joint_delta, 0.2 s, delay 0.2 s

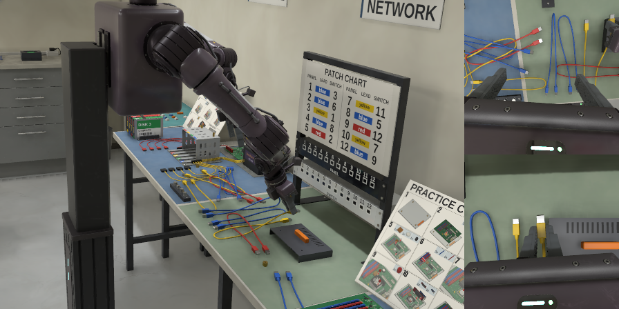R joints 45 18 -83 70 -29 -52 104, 545 -34 72, 49 -3 -87, 3 -100 5, 13. L joints 98 53 -118 119 -59 -18 141, 445 198 258, 25 -5 -97, -18 -98 0, 110. Torso joints 924. Base. Camera -375 -1443 805, 42 85 -31, 90 -43 4

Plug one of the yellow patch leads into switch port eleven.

R499662569658418516536487 L500501500500500500499500 B500500500
